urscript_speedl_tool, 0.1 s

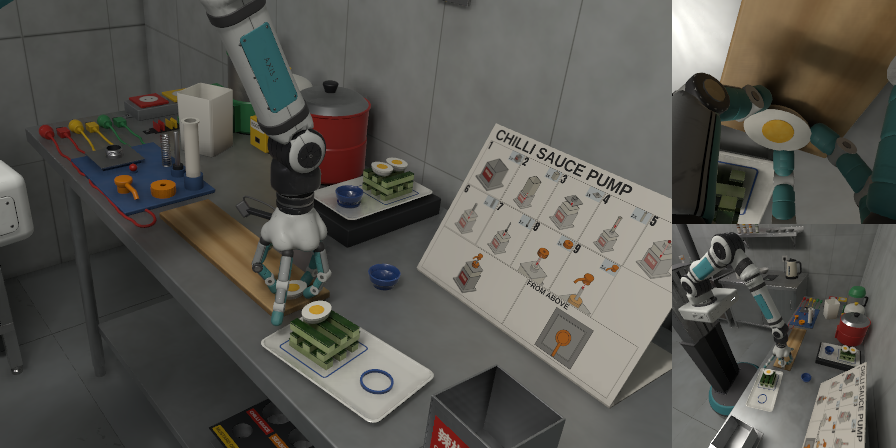R -40 639 935, 0 100 0, 99 0 15, 41, tips 0 -28 147, 111 -36 131, 17 23 147, -17 24 146, -108 -35 133. Camera 672, 3 48 87, 100 -5 0

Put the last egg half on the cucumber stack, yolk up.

speedl(in_tool([-0.004, -0.002, -0.011, 0.00, 0.00, 0.00]), a=5)
rq_move(213)
set_thumb([0.000, 0.011, 0.001])
set_index([-0.020, 0.003, 0.019])
set_middle([-0.002, -0.016, 0.000])
set_ring([0.012, -0.013, 0.001])
set_little([0.020, 0.000, 0.010])
